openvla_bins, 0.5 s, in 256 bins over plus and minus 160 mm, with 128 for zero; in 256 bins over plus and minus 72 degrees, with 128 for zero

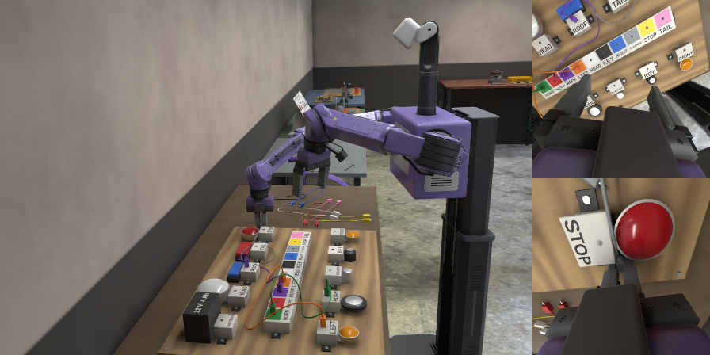R -18 186 1861, 5 96 29, -99 1 12, 12. L 127 29 1478, -9 89 44, 75 -23 62, 94. Base. Camera 749, -4 -96 -29

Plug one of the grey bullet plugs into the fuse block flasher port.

130 83 148 135 128 127 0 128 128 128 128 128 128 255 128 128 128
